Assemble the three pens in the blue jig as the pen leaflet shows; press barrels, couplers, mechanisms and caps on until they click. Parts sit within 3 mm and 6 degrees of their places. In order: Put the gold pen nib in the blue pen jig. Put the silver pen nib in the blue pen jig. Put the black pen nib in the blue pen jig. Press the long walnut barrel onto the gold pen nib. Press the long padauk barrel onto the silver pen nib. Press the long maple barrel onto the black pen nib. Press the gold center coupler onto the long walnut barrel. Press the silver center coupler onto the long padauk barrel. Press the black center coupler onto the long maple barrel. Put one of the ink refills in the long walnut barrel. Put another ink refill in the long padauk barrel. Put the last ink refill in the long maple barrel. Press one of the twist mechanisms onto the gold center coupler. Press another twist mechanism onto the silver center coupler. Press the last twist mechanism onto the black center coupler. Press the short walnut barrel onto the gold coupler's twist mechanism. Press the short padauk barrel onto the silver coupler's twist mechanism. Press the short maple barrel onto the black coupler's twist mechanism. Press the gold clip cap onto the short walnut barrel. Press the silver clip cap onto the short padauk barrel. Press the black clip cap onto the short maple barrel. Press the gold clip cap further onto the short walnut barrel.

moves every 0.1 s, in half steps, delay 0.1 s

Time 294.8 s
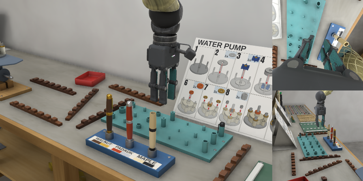C521 R520583458500600500438499421032e475458369

R596534526
R596534526
R594534526
R590534525
R577534521
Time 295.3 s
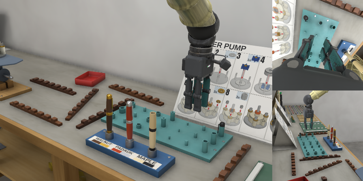C521 R545592465499600500438499421032e483477379

R565532520
R547528515
R531526510
R514522505
R504520502
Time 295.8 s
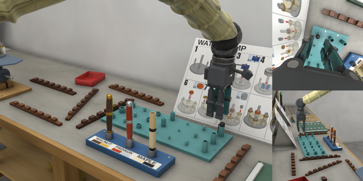C521 R561600469500600500438500421032e487493388

R498514502
R498508502
hold
R498500500
hold
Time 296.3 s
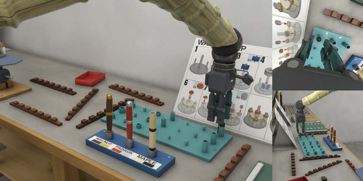C521 R562604469500600500438500421032e487496389

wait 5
R498498502
hold
hold
hold
R500506500
R500512500
R500516502
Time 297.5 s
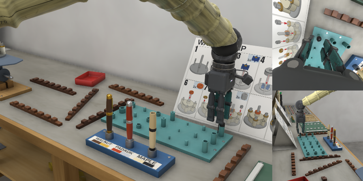C521 R562604469500600500438500421032e487496389

R498514502
R498510500
R498504500500500500468
hold
hold
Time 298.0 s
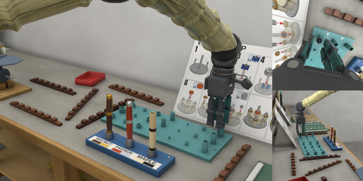C521 R562607469500600500438500421032e488498390

R500500500
hold
R498494500
R498490500
R500480500
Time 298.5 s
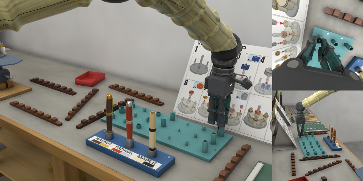C521 R562607469500600500438500421015e488498390

R500472500
R500462500e499484486
R498458500500502500500
R496456498500516500500
R492454494500534500500
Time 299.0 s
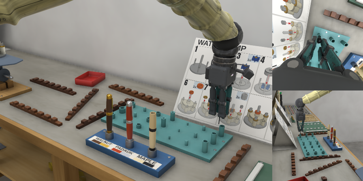C521 R562598469500600500437501423015e487494388

R481448487500558500500
R467446480500580500500
R454450469500592500500
R444456461500596502500
R439464458500600502500
